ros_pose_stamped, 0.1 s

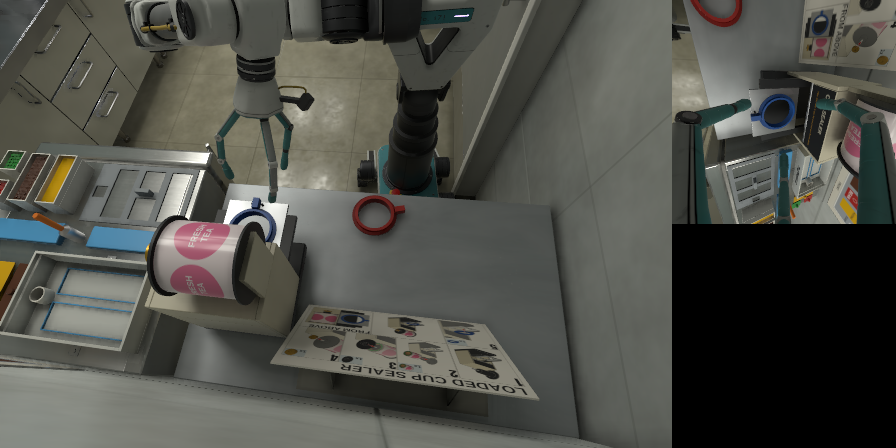R 402 -371 294, 38 -17 -91, 74 -53 41, 112, tips 0 -62 199, 54 31 200, -55 32 200. Base. Camera 775 -165 887, -41 -9 -91, -2 100 -9
pose: {position: {x: 0.4021, y: -0.3708, z: 0.2943}, orientation: {x: 0.865, y: 0.454, z: 0.133, w: 0.168}}
gripper: {position: 0.1123}
thumb: {thumb_x: 0.0000, thumb_y: -0.0624, thumb_z: 0.1992}
index: {index_x: 0.0537, index_y: 0.0310, index_z: 0.1999}
middle: {middle_x: -0.0547, middle_y: 0.0317, middle_z: 0.1997}
base: {forward: 0.0000, left: 0.0000, turn_left: 0.000}

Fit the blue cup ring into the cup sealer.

pose: {position: {x: 0.3963, y: -0.3613, z: 0.3113}, orientation: {x: 0.863, y: 0.447, z: 0.145, w: 0.185}}
thumb: {thumb_x: 0.0000, thumb_y: -0.0631, thumb_z: 0.1992}
index: {index_x: 0.0540, index_y: 0.0313, index_z: 0.1999}
middle: {middle_x: -0.0544, middle_y: 0.0316, middle_z: 0.1997}
base: {forward: 0.0000, left: -0.0001, turn_left: 0.000}
